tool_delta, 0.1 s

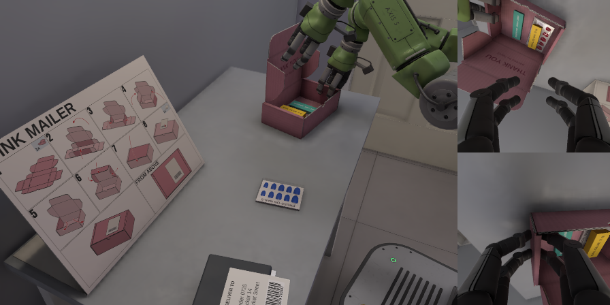R 309 566 1065, -26 97 4, -61 -13 -78, 3, tips 18 -8 145, 18 11 146, -18 11 146, -18 -8 145. L 166 378 920, -37 84 41, -36 28 -89, 45, tips 18 31 147, 18 -31 147, -18 -31 147, -18 30 146. Base. Camera 612, 0 60 80, 100 0 0

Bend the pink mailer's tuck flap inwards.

R500500501500500500497t500522488i500465478m500464477r500531481 L498493495499489515501i500501500m500500500r500500500
